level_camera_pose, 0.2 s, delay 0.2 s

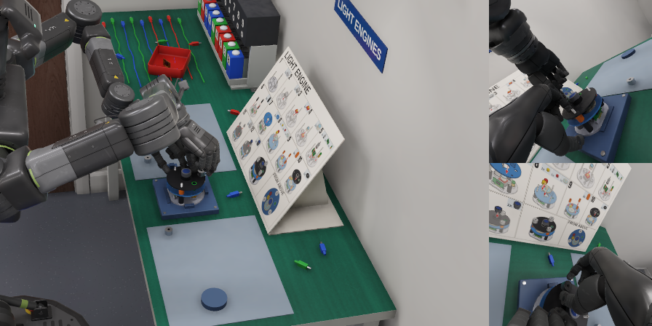R -15 1162 1491, 2 100 -3, 95 -2 -32, 11, tips 15 28 124, 15 66 126, 6 43 72, -10 41 64, -21 39 58. L -81 1185 1521, 45 84 -30, -70 54 46, 28, tips 15 -17 125, 15 -77 126, 6 -44 75, -10 -40 66, -21 -39 60. Base. Camera 1246, 5 60 79, 100 -8 0
R496791623502600497595498468011t500500500i500500500m500500500r500500500l500500500 L480796630545584470430554546028t500500500i500500500m500500500r500500500l500500500 B500500500

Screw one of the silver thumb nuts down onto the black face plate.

R496791623501600497594498467003t500505500i500494500m500500502r500499502l501500502 L480797630544585471429553547026i500505500
